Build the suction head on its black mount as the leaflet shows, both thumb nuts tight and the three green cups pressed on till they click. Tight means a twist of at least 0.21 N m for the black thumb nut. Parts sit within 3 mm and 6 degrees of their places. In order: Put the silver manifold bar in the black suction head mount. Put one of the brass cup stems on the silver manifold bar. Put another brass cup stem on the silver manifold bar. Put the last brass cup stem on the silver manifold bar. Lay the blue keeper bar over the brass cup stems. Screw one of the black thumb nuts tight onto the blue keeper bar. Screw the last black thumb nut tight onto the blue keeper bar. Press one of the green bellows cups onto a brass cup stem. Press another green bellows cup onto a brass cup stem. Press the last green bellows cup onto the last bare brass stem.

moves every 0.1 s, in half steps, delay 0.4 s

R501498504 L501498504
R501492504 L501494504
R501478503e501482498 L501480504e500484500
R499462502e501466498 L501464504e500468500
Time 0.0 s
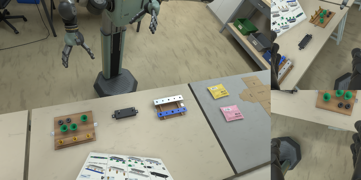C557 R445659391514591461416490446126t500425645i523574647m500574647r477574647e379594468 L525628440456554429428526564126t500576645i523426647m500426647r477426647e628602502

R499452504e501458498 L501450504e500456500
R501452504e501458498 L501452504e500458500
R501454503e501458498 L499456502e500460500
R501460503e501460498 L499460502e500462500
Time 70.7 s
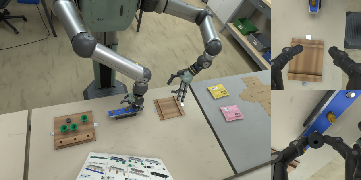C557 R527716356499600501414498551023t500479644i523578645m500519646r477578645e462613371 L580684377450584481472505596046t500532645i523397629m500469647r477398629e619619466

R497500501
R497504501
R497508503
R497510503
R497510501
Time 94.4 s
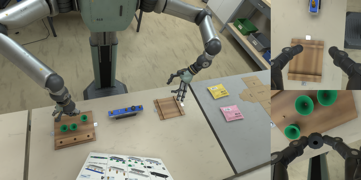C557 R440713338499600500401499514022t500478644i523584642m500518646r477587641e382608369 L580684377450584481472505596046t500532645i523397629m500469647r477398629e619619466

R601486525500512500500
R604484524501512498500i500498501r500499500
R599488525501514498500r500498500e595488492
R599490525498514499500e599484498
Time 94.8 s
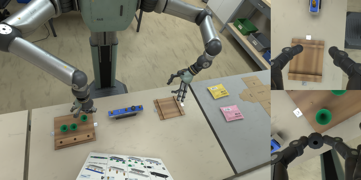C557 R463710343499600500403499524022t500478644i523579645m500518646r477583643e399607363 L580684377450584481472505596046t500532645i523397629m500469647r477398629e619619466

R597500524498510499500r500497501e598500501
R595514524500508500500
R581520521501506498500
R552522514
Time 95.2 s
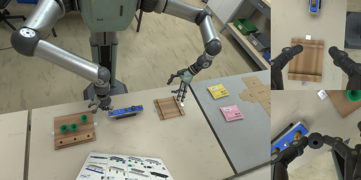C557 R486708347499600500406499533022t500478644i523578645m500518646r477580644e420605361 L580684377450584481472505596046t500532645i523397629m500469647r477398629e619620466

R527512506499502497500
R507504504
hold
R497498501
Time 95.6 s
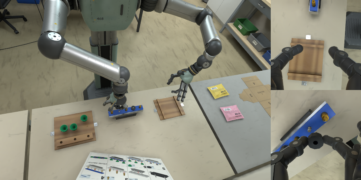C557 R504712352499600500407499538022t500478644i523577645m500518646r477578645e437609362 L580684377450584481472505596046t500532645i523397629m500469647r477398629e619618466

hold
hold
hold
hold
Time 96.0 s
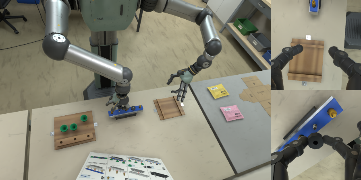C557 R505712352500600499408500538022t500478644i523577645m500518646r477578645e438610362 L580684377450584481472505596046t500532645i523397629m500469647r477398629e619618466

hold
R495498503
R495498503
hold
hold
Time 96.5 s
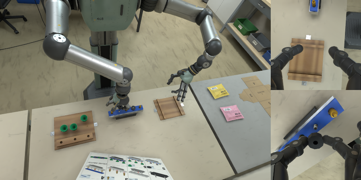C557 R505713352500600499408500538022t500478644i523577645m500518646r477578645e438610362 L580684377450584481472505596046t500532645i523397629m500469647r477398629e619618466

R495504494499500502500
R493508489501500503500
R493512489
R494514492
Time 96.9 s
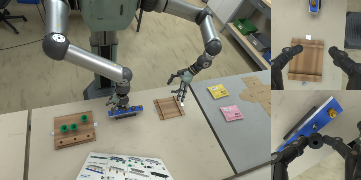C557 R505713352500600499408500538022t500478644i523577645m500518646r477578645e438610362 L580684377450584481472505596046t500532645i523397629m500469647r477398629e619618466

R494514498
R497510501
R497506501
hold
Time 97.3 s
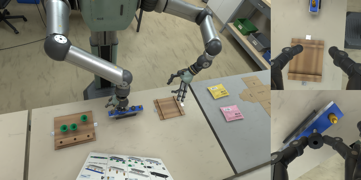C557 R504715349499600500408499538022t500478644i523577645m500518646r477578645e439612362 L580684377450584481472505596046t500532645i523397629m500469647r477398629e619618466

hold
hold
R499498502
R499500502
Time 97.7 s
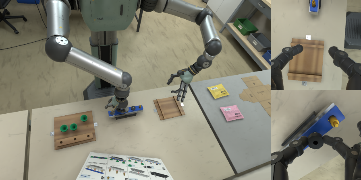C557 R504717349499600500408499538022t500478644i523577645m500518646r477578645e439613363 L580684377450584481472505596046t500532645i523397629m500469647r477398629e619618466

R499504504
R499508504
R497510501
R497510501
R497508501
R496508501
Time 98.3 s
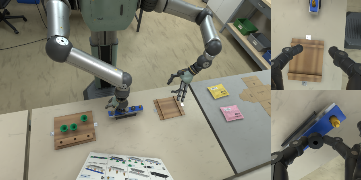C557 R504718349499600500408499538022t500478644i523577645m500518646r477578645e440613363 L580684377450584481472505596046t500532645i523397629m500469647r477398629e619618466

R496510501
R497510501
R497498501
hold
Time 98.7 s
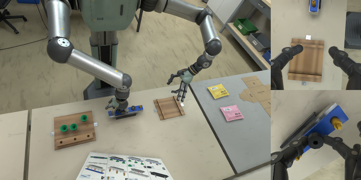C557 R504721349499600500408499538022t500478644i523577645m500518646r477578645e440615363 L580684377450584481472505596046t500532645i523397629m500469647r477398629e619618466

hold
hold
hold
hold
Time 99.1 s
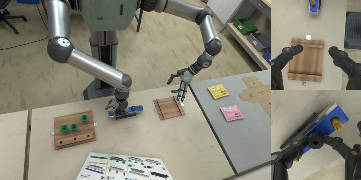C557 R504721349499600500408499538022t500479644i523577645m500518646r477578645e440615363 L580684377450584481472505596046t500532645i523397629m500469647r477398629e619618466

R497500503500510500500
R497502503501526498500
R497502503501558498500
R499500504500592500500t500509497m500486495
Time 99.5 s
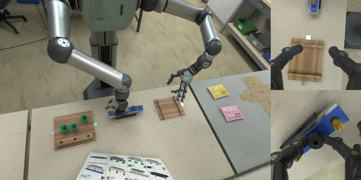C557 R504721349499600500408499538022t500479644i523577645m500518646r477578645e440615363 L580684377450584481472505596046t500532645i523397629m500469647r477398629e619618466

R499500504500606500500t500503499m500495499
R497502503500600500500t500499500m500501500
R492500504500564500500e496510501
R483498507t500499500
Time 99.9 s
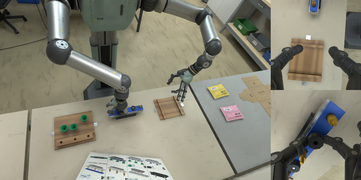C557 R504721350499600500431499573022t500479644i523577645m500519646r477578645e438619363 L580684377450584480472505596046t500532645i523397629m500469647r477398629e619618466

R474496515t500499500m500501500e483486495
R468498523t500498500m500503500e481484494
R469498532t500496499i500508496m500507500r500508496
R476498536t500496499i500515492r500514493
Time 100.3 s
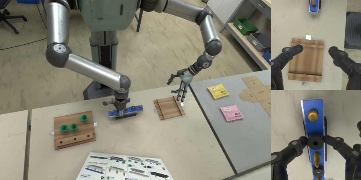C557 R503721350500600500473500596026t500476645i523577645m500520646r477578645e436621363 L580684377450584481472505596046t500532645i523397629m500469647r477398629e619618466

R494498538i500516491m500505500r500514492
R511498539502500501500i500514490r500513491
R530500530i500511492r500511491
R544498520t500501500i500509493r500509493
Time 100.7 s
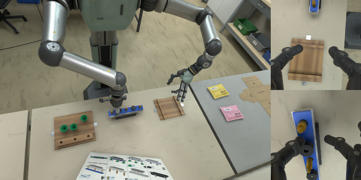C557 R498721355500600500473500596039t500469645i523584642m500525646r477585642e430619361 L580684377450584481472505596046t500532645i523397629m500469647r477398629e619618466

R553498504t500498501i500506495
R543502482t500493502r500503498
R523502467t500490503r500502499
R502502459t500489503i500503497
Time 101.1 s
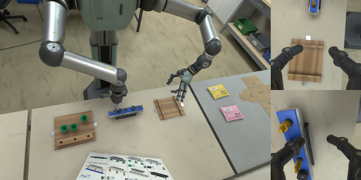C557 R501721361499600501475499597034t500475643i523600632m500527646r477599632e434620362 L579683377450584481472505596046t500532645i523397629m500469647r477398629e618618466

R478500464t500490503i500503498
R462498473t500492502
R456498488t500495501i500503497
R457498503t500499500
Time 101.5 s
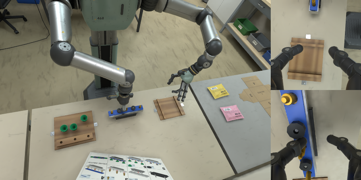C557 R508721356499600501473499596038t500471645i523599632m500527646r477603629e441620363 L581684377450584481472505596046t500532645i523397629m500469647r477398629e619618466

R467498517t500504499i500501499
R481498528t500506499
R496500534
R509500537t500505499
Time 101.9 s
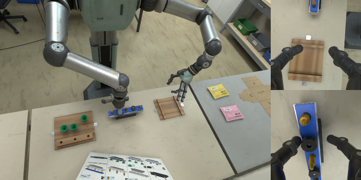C557 R500721353499600501473499596046t500464646i523602629m500527646r477602630e433620362 L580683377450584481472505596046t500532645i523397629m500469647r477398629e619618466

R528498532t500506499
R545498523t500506499
R556498507
R549500484
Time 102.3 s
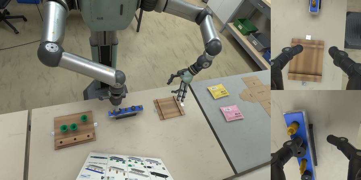C557 R497721358499600500474500597043t500467646i523603629m500527646r477601630e431620362 L580684377450584481472505596046t500532645i523397629m500469647r477398629e619618466

R525502468t500493501
R502500461t500491502
R478498462t500490502
R463498470t500491502
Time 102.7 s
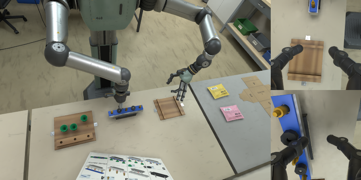C557 R507721361499600501474499596032t500478643i523603629m500527646r477601630e439621363 L580684378450584480472505596046t500532645i523397629m500469647r477398629e619618466

R450500484t500494501
R453500502
R465498518t500501500
R478498529t500503499e482496497
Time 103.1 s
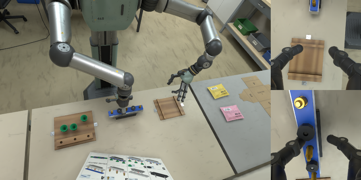C557 R505721353499600501473499596042t500468645i523603629m500527646r477601630e438620363 L580684377450584481472505596046t500532645i523397629m500469647r477398629e619618466

R496498534t500504499
R512498535
R529498528t500505499
R544498520
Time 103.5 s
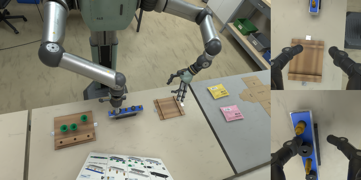C557 R497721356499600501473499596043t500466646i523603629m500527646r477601630e430620361 L580684377450584481472505596046t500532645i523397629m500469647r477398629e619618466

R553498504
R545500483t500495502
R525502468t500492503
R502502461t500491503
